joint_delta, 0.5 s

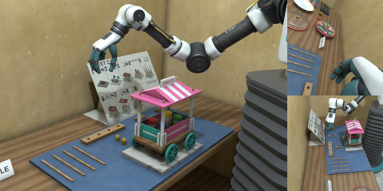R joints 35 31 92 37 -89 -8, 564 -396 308, 1 -1 -100, 98 18 1, 36, tips 15 22 124, 24 72 126, 6 72 125, -10 40 66, -21 39 60. Torso joints 448. Base. Camera 800 711 617, -32 -88 -34, -95 32 3

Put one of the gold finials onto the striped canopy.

R330633525760614300501t500500500i500500500m500500500r500500500l500500500 B500500500
